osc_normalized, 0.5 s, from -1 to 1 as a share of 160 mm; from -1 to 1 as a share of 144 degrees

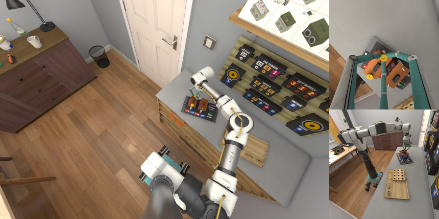R 629 181 95, 2 3 -100, 40 -92 -2, 18, tips 0 -17 199, 14 6 198, -14 5 198. Base. Camera 50 35 1045, 31 26 -92, 63 -77 0

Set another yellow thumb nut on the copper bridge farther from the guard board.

[-0.001, 0.002, 0.000, 0.001, -0.001, -0.090, 0.96, 0.000, 0.000, 0.000, 0.000, 0.000, 0.000, 0.000, 0.000, 0.000, 0.000, 0.000, 0.000]
